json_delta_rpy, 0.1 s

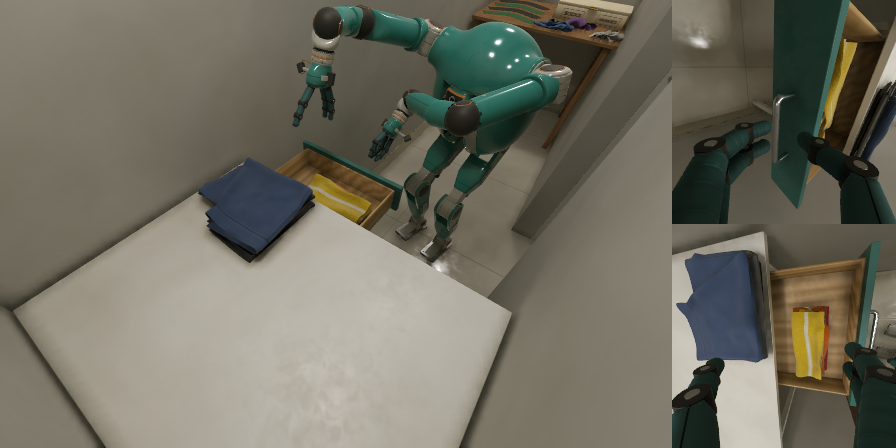R 709 -130 1010, 28 6 -96, -93 -23 -28, 126, tips 0 -75 146, 12 73 146, -12 74 146. L 459 -100 782, 70 0 -71, 70 18 69, 28, tips 0 23 145, 12 -22 147, -12 -22 147. Base. Camera 1181 544 1490, -42 -50 -76, -78 63 2

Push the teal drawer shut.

{"left": {"position": {"x": 0.9, "y": -1.6, "z": -7.6}, "rotation": {"roll": -0.4, "pitch": -0.5, "yaw": -0.3}}}
